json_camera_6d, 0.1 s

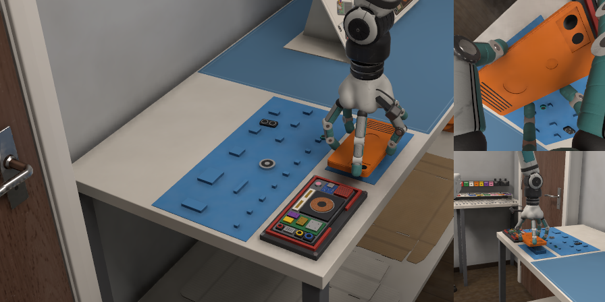R 263 -20 1453, 7 82 57, -83 -27 49, 91, tips 0 -54 147, 102 -33 138, 31 43 147, -31 43 147, -106 -34 135. Base. Camera 874, -6 -82 -57
{"arm": {"position": [0.263, -0.020, 1.453], "rotation": [-0.552, 0.506, -0.663, -0.831, -0.268, 0.487], "gripper": 0.091, "thumb": [0.000, -0.054, 0.147], "index": [0.102, -0.033, 0.138], "middle": [0.031, 0.043, 0.147], "ring": [-0.031, 0.043, 0.147], "little": [-0.106, -0.034, 0.135]}, "base": [0.000, 0.000, 0.000]}

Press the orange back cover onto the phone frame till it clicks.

{"arm": {"position": [0.229, 0.008, 1.413], "rotation": [-0.551, 0.504, -0.664, -0.831, -0.268, 0.487], "gripper": 0.076, "thumb": [0.000, -0.049, 0.146], "index": [0.102, -0.033, 0.138], "middle": [0.030, 0.041, 0.147], "ring": [-0.030, 0.041, 0.147], "little": [-0.106, -0.034, 0.135]}, "base": [0.000, 0.000, 0.000]}
